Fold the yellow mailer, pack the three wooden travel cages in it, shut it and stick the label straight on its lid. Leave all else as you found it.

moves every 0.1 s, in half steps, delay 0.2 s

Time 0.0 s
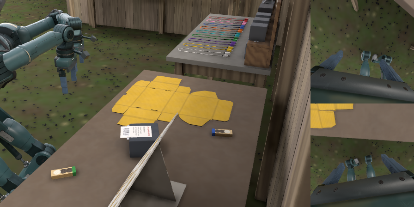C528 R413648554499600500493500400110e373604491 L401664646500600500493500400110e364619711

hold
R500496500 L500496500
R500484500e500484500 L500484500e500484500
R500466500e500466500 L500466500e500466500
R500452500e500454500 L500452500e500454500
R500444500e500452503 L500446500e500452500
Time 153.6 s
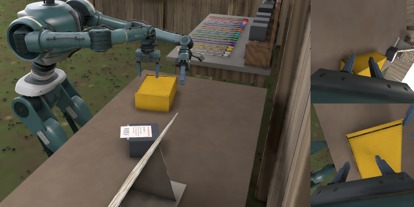C528 R490662618506600500597494478076e445598556 L535674626490573432484432429040e475629700

R460506415497494470500 L461436559527502503500
R458510417499492471500 L443428550525506507500
R458514417499492471500 L433428545525508507500e490450550
R458514417497492472500 L433434547525506507500
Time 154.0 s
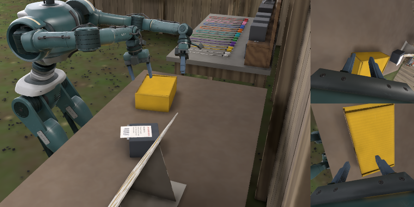C528 R482662601527596499595473483076e435594535 L530662638491584446484446418040e474620711

R458514417496492471500 L441452549524504505500
R461514417496492471500 L456474545521502502500
R466512431499494476500 L476490528
R473508447498496481500e440512453
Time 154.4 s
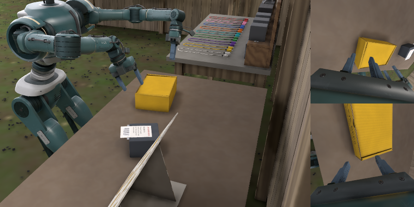C528 R473665583547588500588453489076e420595516 L518652648488592462483460410040e471613720

R486504471
hold
R502500499500500500500
hold
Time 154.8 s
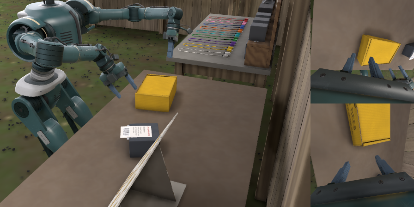C528 R469666576555584500583446491076e412597510 L517652649487592463482461409040e470613721

R500502500
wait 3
L497500500
hold
hold
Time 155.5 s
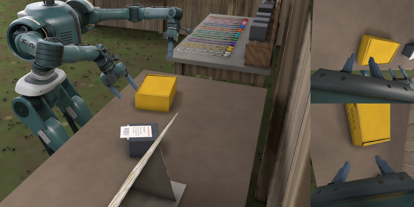C528 R469666576555584500583445491076e412597510 L517652649487592463482461409040e470613721

hold
B500498500
B500493499
B501486498
B501479498
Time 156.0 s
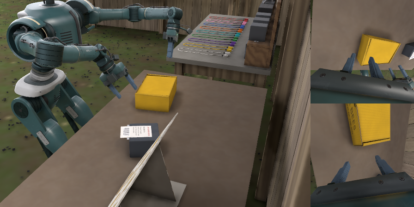C528 R469666575555584500583445491076e411597509 L516652648487592463482461410040e470613720

B502474497
B502469497
B502467497
B501466497
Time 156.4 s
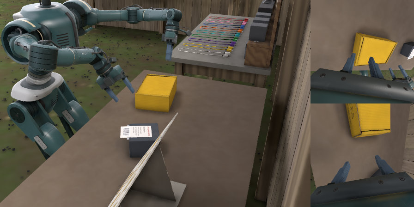C528 R467666566555584500583445490076e409597502 L514652639487592463482461410040e469613713

B501467496
B502470496
B502474497
B501480498
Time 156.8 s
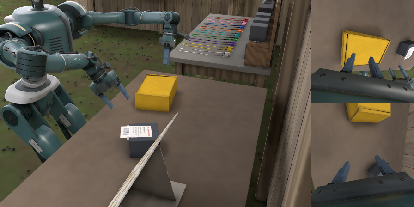C528 R462666549555584499583445489076e403597484 L511652621487592463481461410040e466613695

B501487499
hold
hold
hold
